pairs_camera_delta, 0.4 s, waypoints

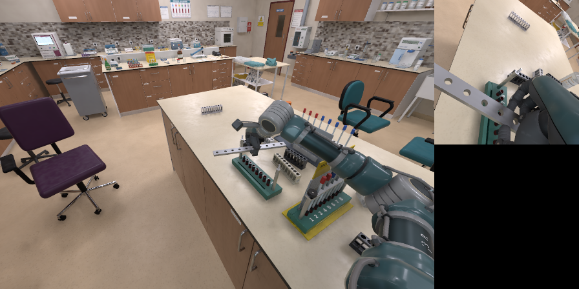R 128 26 667, 0 81 58, -15 -58 80, 9, tips 17 30 107, 18 63 108, 6 45 63, -10 43 56, -22 42 51. Base. Head -29 35. Camera 657, 0 -81 -58

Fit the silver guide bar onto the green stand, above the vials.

position x=+23 y=-8 z=+40 rotation rx=-0.2 ry=+21.1 rz=+14.9 grip=-9 thumb thumb_x=+0 thumb_y=+8 thumb_z=-4 index index_x=+2 index_y=-10 index_z=-5 middle middle_x=+0 middle_y=+0 middle_z=+0 ring ring_x=+0 ring_y=-1 ring_z=+0 little little_x=+0 little_y=+0 little_z=+0 | base forward=+0 left=+0 turn_left=+0.0 | head pan=+0.1 tilt=-0.1
